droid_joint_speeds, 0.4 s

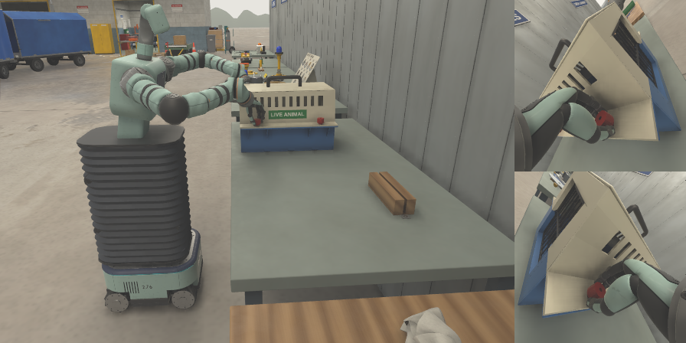R joints 58 72 -41 116 92 -54 22, 530 -168 145, 15 16 -98, 65 73 22, 22, tips 12 23 104, 17 58 105, 3 57 105. L joints 79 81 -69 114 102 -35 6, 531 171 145, 15 -18 -97, -58 78 -23, 21, tips 14 -23 104, 18 -57 106, 3 -56 106. Torso joints 180. Base. Camera 460 -1630 507, 4 93 -37, 100 -5 -2

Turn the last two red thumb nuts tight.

[0.24, -0.32, -0.23, 0.49, -1.07, -1.63, 2.96, 0.91, 0.000, 0.000, 0.000, 0.000, 0.000, 0.000, 0.000, 0.000, 0.000, -0.20, -0.61, 0.57, -1.09, 1.96, -1.81, -1.94, 0.93, 0.000, 0.000, 0.000, 0.000, 0.000, 0.000, 0.000, 0.000, 0.000, -0.004, 0.000, 0.000, 0.000]
